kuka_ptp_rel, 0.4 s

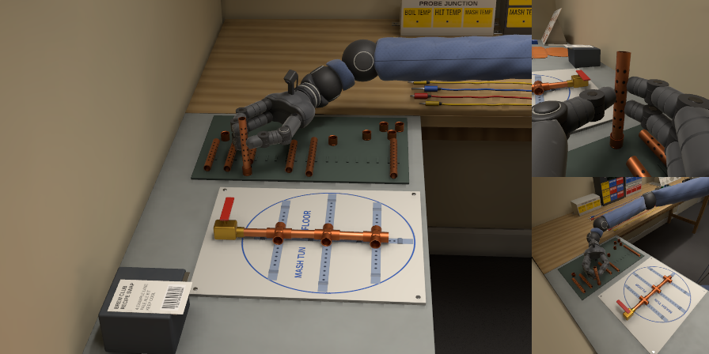R joints 61 42 -66 79 -31 48 142, 919 -69 82, 5 100 -4, 100 -5 2, 8, tips 0 -16 176, 15 15 177, -15 15 177. Torso joints 551. Base. Camera -17 1129 913, 51 -68 -52, -82 -58 -5

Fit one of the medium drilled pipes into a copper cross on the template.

PTP_REL {A1 2.15, A2 -0.23, A3 -1.20, A4 -2.81, A5 0.02, A6 1.30, A7 0.80}
GRIP(0.0)
